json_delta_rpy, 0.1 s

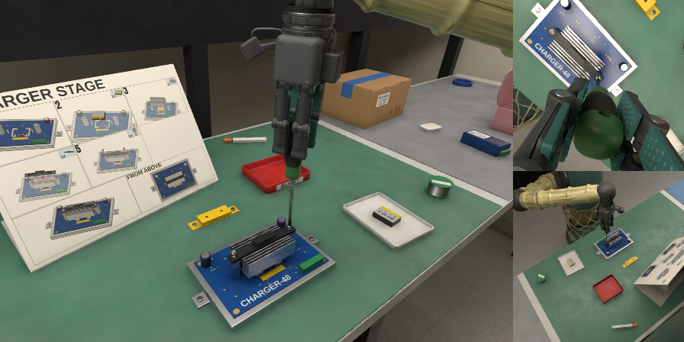R 725 -65 237, 1 1 -100, 68 -73 0, 31. Base. Camera 341 163 440, 79 -34 -51, -38 -92 3

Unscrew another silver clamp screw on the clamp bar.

{"arm": {"position": {"x": 0.2, "y": -0.1, "z": 2.0}, "rotation": {"roll": 0.0, "pitch": 0.0, "yaw": -0.3}, "grip": 0.00}}
